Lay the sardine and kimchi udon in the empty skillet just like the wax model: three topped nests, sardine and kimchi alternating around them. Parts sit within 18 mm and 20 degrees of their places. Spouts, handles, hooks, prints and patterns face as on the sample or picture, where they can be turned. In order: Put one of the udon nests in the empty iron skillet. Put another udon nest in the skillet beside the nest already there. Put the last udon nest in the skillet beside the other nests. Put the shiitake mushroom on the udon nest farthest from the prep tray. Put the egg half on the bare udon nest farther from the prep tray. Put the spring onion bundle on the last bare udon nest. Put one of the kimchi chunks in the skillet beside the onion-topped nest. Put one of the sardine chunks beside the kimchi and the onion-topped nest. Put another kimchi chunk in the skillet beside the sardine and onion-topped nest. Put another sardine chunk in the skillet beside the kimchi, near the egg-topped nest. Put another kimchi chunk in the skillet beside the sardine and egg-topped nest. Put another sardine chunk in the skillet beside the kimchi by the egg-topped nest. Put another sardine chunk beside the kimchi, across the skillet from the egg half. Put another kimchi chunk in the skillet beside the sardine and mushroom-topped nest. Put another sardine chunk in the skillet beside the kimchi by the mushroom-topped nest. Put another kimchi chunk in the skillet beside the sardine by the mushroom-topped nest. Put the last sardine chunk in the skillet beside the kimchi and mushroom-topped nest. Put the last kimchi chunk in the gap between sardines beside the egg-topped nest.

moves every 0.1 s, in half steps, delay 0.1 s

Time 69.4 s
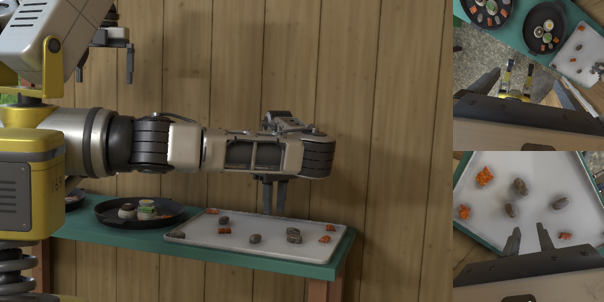C509 R535590589499600500424499435033e542541518 L428514593500600500600500493110e368487564

R555522493
R523528498499496498500
R502524499
R498516501
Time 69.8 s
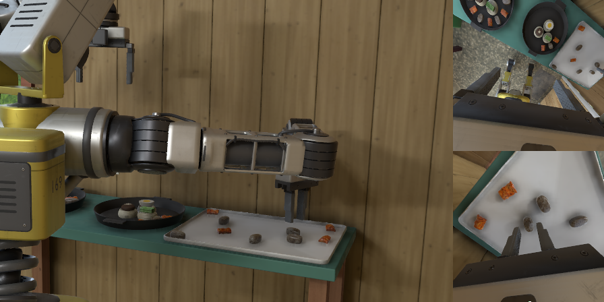C509 R546594587499600500428499430033e543541516 L428514593500600500600500493110e368487564

hold
hold
hold
R500510500500502500500
R500522500500504500497
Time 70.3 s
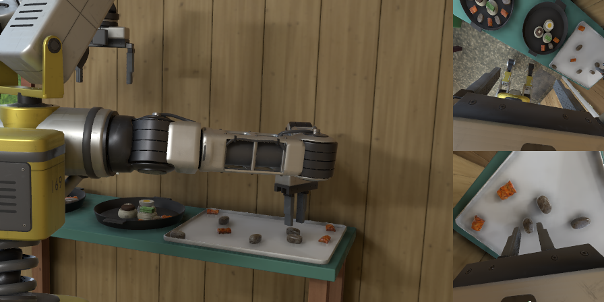C509 R545596588500600500428500430033e543542516 L428514593500600500600500493110e368487564

R500528500
R500526500
R500520500502500499497
R500514500
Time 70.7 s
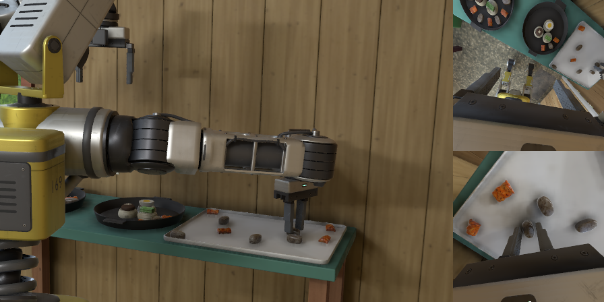C509 R545601588500600500427499432030e543543516 L428514593500600500600500493110e368487564

R500506500500500500497
hold
R500500500500500500497
hold
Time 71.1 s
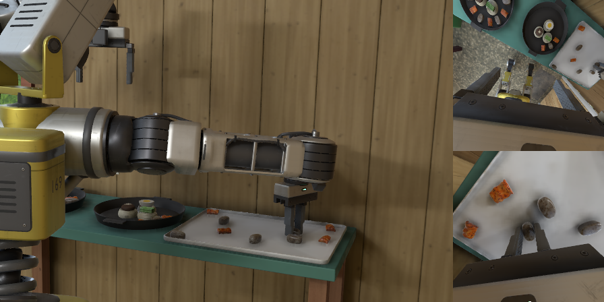C509 R545603588500600500427500432024e543543516 L428514593500600500600500493110e368487564

R500500500500500500497
hold
R500500500
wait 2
R500488500
R496472501
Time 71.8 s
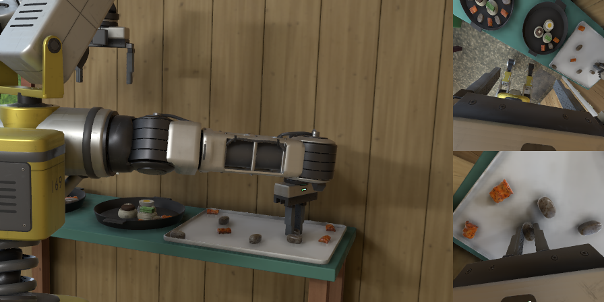C509 R545603588500600500427500432021e543543516 L428514593500600500600500493110e368487564

R480456509500492500500
R456450520500482500500e497492520
R429462534500472500500e492496537
R409482543500466500500e487502552
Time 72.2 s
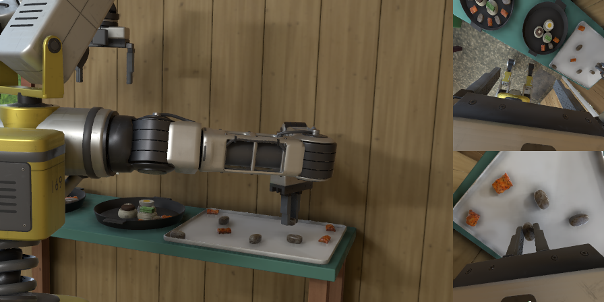C509 R539593590500600500433500426021e542542520 L428514593500600500600500493110e368487564

R400496547500464500500
R398498547500464500500
R398500547500464500500
R398500547500464500500
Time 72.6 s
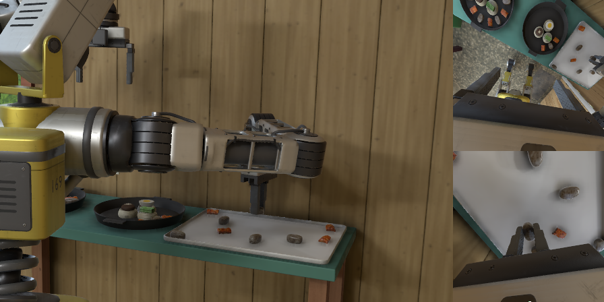C509 R521592599500600500452500412021e539543529 L428514593500600500600500493110e368487564

R398500547501464502500
R398500547501464502500
R400500547500464500500
R400500547500464500500
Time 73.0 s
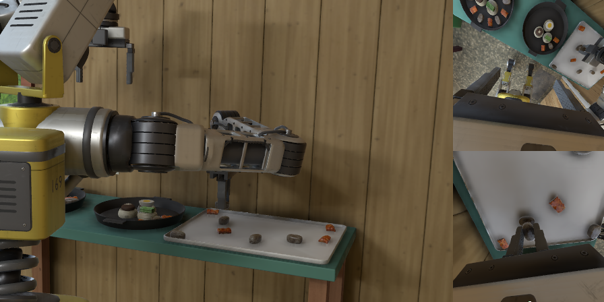C509 R499592609499600500477500403021e530545544 L428514593500600500600500493110e368487564

R398502547500464500500
R400506547500464500500
R413522542500468500500
R431536533501474502500
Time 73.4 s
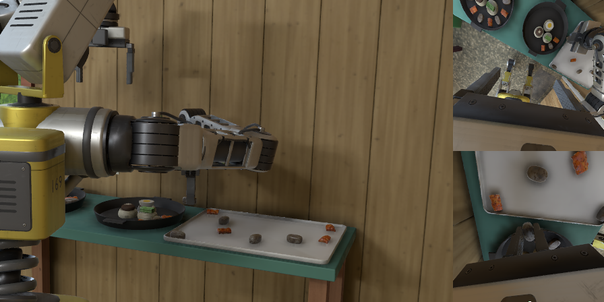C509 R477593619500600499504499400021e516546559 L428514593500600500600500493110e368487564

R460542519503484501500
R486538507
R498526501
R500516500500500500508
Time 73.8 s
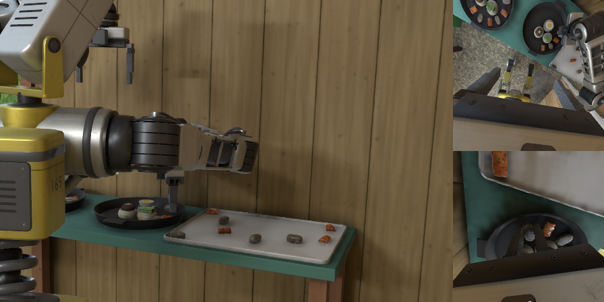C509 R467601624500600500517500401021e508549564 L428514593500600500600500493110e368487564

hold
hold
hold
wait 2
R500488500
